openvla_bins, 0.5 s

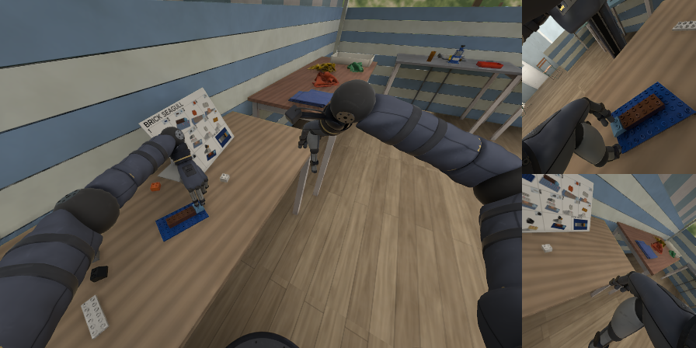R 137 -53 535, 0 74 67, -11 -67 74, 96, tips 15 -12 123, 21 106 124, 4 106 125, -13 107 122, -28 104 102. L -238 88 663, -2 73 68, -63 -54 56, 40, tips 15 -19 124, 24 -74 126, 7 -74 125, -10 -40 62, -22 -39 55. Base. Camera 560, 0 -74 -67

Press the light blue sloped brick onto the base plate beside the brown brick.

128 128 128 128 128 128 255 128 128 128 128 128 128 128 128 128 128 128 128 128 128 128 125 132 139 128 128 128 108 128 128 128 128 128 128 128 128 128 128 128 130 128 128 130 128 128 128
